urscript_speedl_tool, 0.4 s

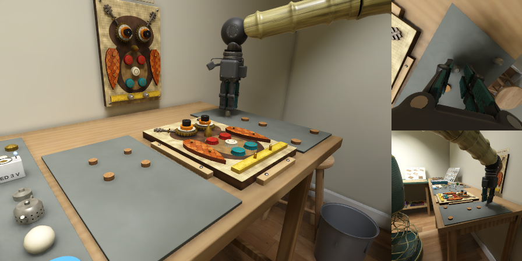R 122 175 776, 0 100 0, 46 0 89, 26. Camera 1008, 1 34 94, 100 -3 0

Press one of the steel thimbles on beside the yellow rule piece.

speedl(in_tool([-0.002, 0.000, 0.055, 0.00, 0.00, 0.02]), a=5)
rq_move(195)
